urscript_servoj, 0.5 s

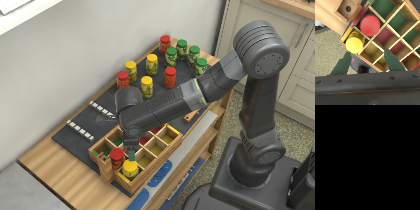R joints -35 24 93 0 63 6, 448 195 168, 0 1 -100, 49 -87 -1, 72. Torso joints 426. Base. Camera 158 679 1056, 25 -59 -77, -91 -42 3
servoj([-0.6120, 0.4177, 1.6230, 0.0077, 1.0924, 0.1020])
rq_move(88)
set_torso([0.426])
set_base([0.000, 0.000, 0.0000])

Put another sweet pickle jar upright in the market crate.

servoj([-0.3199, 0.4241, 1.6211, -0.0004, 1.0935, -0.1860])
set_base([0.000, 0.000, 0.0002])
